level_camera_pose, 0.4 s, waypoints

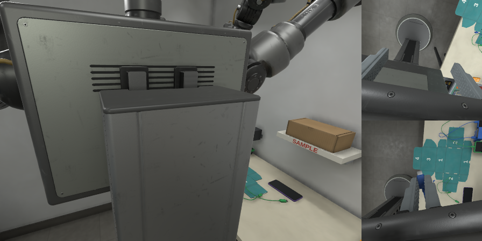R 188 28 813, -26 92 30, 75 0 66, 11. L -105 14 589, 0 100 0, 91 0 42, 110. Base. Camera 653, 1 32 95, 100 -3 0
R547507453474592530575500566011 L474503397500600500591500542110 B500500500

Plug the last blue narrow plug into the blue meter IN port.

R547507453474592530575500566000
